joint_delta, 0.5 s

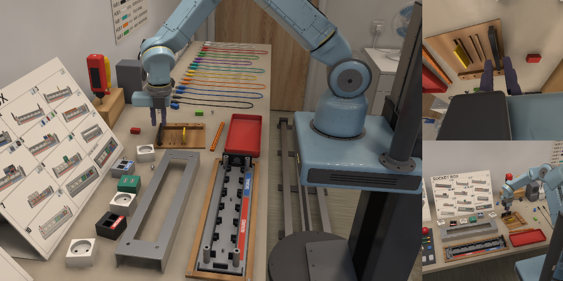R joints 7 44 28 98 -42 52 -76, 583 112 917, 0 0 -100, 99 13 0, 17. Torso joints 537. Base. Camera 332 1052 1405, 10 -86 -50, -99 -12 1

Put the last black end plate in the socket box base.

R493523490505496464522500 B500500500
